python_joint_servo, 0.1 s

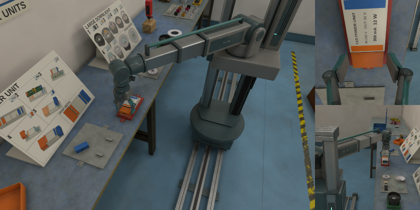R joints 39 91 121 144 0 -91 141, 614 -457 43, 0 0 -100, 1 100 0, 67. Torso joints 531. Base. Camera 1201 -77 780, -65 -24 -72, -34 94 0
arm.servo_j([0.681, 1.584, 0.121, 0.144, 0.000, -1.583, 2.467])
arm.gripper.move(0.067)
torso.move(0.531)
base.move(0.000, 0.000, 0.000)

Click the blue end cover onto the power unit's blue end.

arm.servo_j([0.674, 1.614, 0.130, 0.153, 0.000, -1.613, 2.413])
arm.gripper.move(0.070)
